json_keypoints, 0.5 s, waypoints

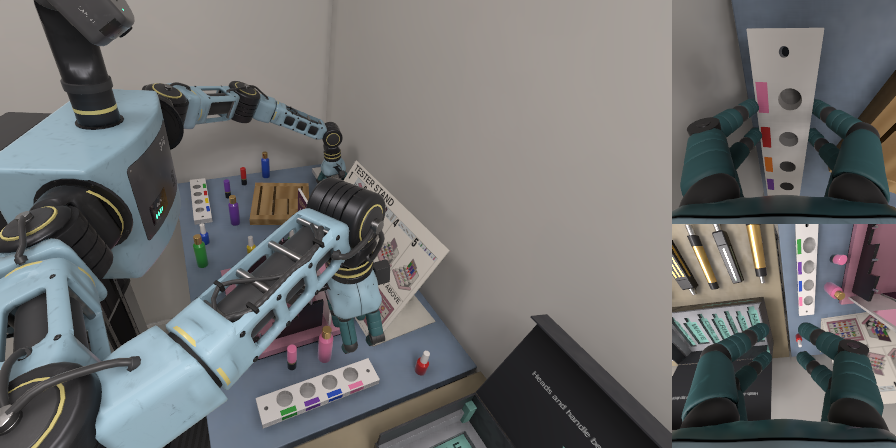R 454 -269 313, 15 3 -99, -20 98 0, 29, tips 19 -23 131, 19 23 131, -19 23 131, -19 -23 131. L 517 536 43, 13 4 -99, -95 -28 -13, 50, tips 19 33 130, 19 -33 131, -19 -33 131, -19 33 131. Base. Camera 364 -598 767, 12 78 -61, 99 -9 7
{"right": {"points": [436.7, -272.5, 431.5, 459.0, -292.9, 312.8, 449.2, -244.6, 312.8], "thumb": [18.6, -22.9, 131.0], "index": [18.6, 22.6, 131.3], "middle": [-18.6, 22.6, 131.3], "ring": [-18.6, -22.6, 131.3]}, "left": {"points": [502.3, 531.7, 162.0, 484.2, 526.6, 38.5, 550.6, 546.2, 47.7], "thumb": [18.5, 33.0, 130.2], "index": [18.6, -33.0, 130.9], "middle": [-18.6, -32.9, 131.1], "ring": [-18.6, 33.2, 130.5]}, "base": [0.0, 0.0, 0.000]}

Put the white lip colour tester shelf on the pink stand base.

{"right": {"points": [434.9, -273.2, 431.9, 457.5, -293.3, 313.2, 447.8, -245.2, 313.4], "thumb": [18.6, -22.4, 131.1], "index": [18.6, 22.9, 131.4], "middle": [-18.6, 22.9, 131.4], "ring": [-18.6, -22.9, 131.4]}, "left": {"points": [437.7, 506.1, 322.8, 426.3, 509.4, 200.3, 478.4, 492.7, 207.4], "thumb": [18.5, 10.9, 124.2], "index": [18.6, 2.3, 118.3], "middle": [-18.6, 2.2, 118.6], "ring": [-18.6, -1.2, 118.8]}, "base": [-0.1, -0.1, 0.000]}
